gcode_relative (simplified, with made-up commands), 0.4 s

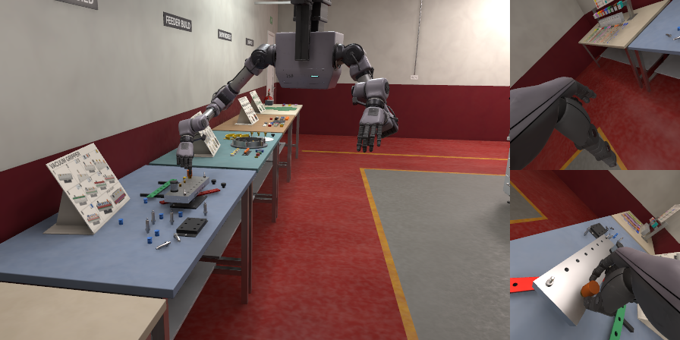R 367 -458 117, 0 -1 -100, 89 45 -1, 15, tips 15 25 124, 22 67 125, 5 43 74, -11 40 66, -27 38 60. L 498 375 335, 0 0 -100, -100 0 0, 96, tips 15 12 123, 26 -105 124, 5 -106 125, -16 -106 122, -40 -102 103. Base. Camera 2029 629 615, -89 -40 -24, -41 91 1

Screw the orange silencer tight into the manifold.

T1 G91 G1 X0.9 Y1.8 Z0.8 A0.1 B0.1 C44.2 S14.6
